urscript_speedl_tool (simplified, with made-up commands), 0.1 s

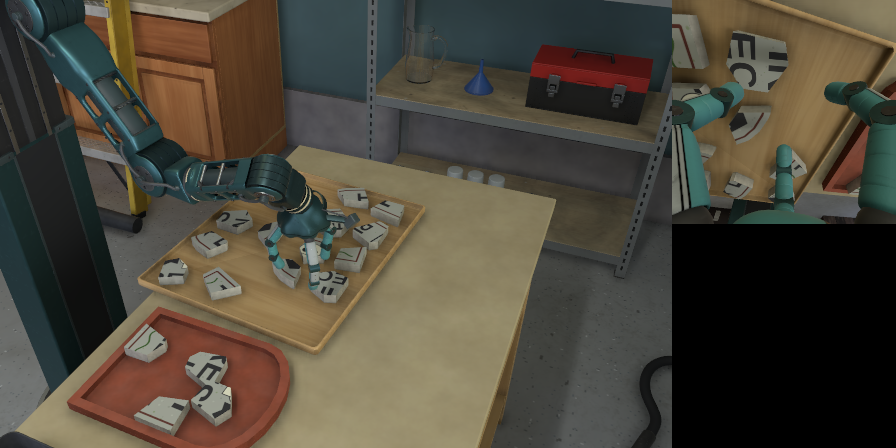R -71 807 978, 0 100 0, -69 0 -73, 86, tips 0 -51 152, 45 26 153, -44 26 152. Base. Camera 899, -1 59 81, 100 2 0

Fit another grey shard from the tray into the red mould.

speedl(in_tool([-0.100, -0.277, 0.008, 0.06, -0.01, -0.93]), a=5)
rq_move(105)
set_thumb([0.000, 0.000, 0.000])
set_index([0.000, 0.000, 0.000])
set_middle([0.000, 0.000, 0.000])
set_base([0.000, 0.000, 0.00])
